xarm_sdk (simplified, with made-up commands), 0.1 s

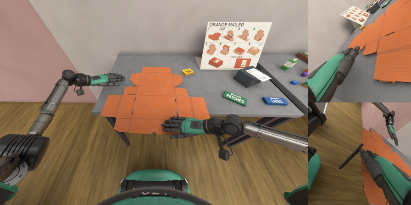R 331 -138 754, 5 11 -99, 29 95 12, 30, tips 55 104 75, 26 144 97, 4 154 101, -18 145 98, -40 122 85. L 621 269 785, 20 -25 -95, -48 82 -31, 30, tips 55 -104 75, 27 -144 97, 4 -153 102, -17 -145 97, -40 -122 85. Base. Head 0 43. Camera 151 0 1255, 61 0 -79, 0 -100 0
right.set_servo_cartesian([330.7, -138.0, 754.1, 173.0, 0.6, 162.7])
right.set_gripper_position(267)
right.move_thumb(55.4, 103.8, 74.7)
right.move_index(26.4, 143.9, 96.8)
right.move_middle(4.4, 154.1, 101.2)
right.move_ring(-18.0, 144.6, 97.5)
right.move_little(-40.0, 122.4, 84.8)
left.set_servo_cartesian([620.5, 269.1, 785.2, -161.6, 2.4, -148.6])
left.set_gripper_position(261)
left.move_thumb(55.3, -103.9, 74.8)
left.move_index(27.0, -143.8, 96.7)
left.move_middle(4.4, -153.0, 102.3)
left.move_ring(-17.5, -145.0, 97.4)
left.move_little(-40.0, -122.4, 84.8)
base.move(0.0, 0.0, 0.0)
head.move(0.1, 43.0)

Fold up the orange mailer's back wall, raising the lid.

right.set_servo_cartesian([330.8, -138.1, 739.0, 173.1, 0.5, 162.6])
right.set_gripper_position(260)
right.move_thumb(55.3, 103.9, 74.6)
right.move_index(26.3, 143.9, 96.8)
right.move_middle(4.1, 152.9, 102.4)
right.move_ring(-18.0, 144.5, 97.7)
right.move_little(-40.1, 122.4, 84.8)
left.set_servo_cartesian([645.3, 274.5, 763.5, -159.9, 3.6, -150.4])
left.set_gripper_position(256)
left.move_index(27.1, -143.8, 96.7)
left.move_middle(4.4, -153.1, 102.2)
left.move_ring(-17.6, -145.4, 96.8)
left.move_little(-40.1, -122.4, 84.8)
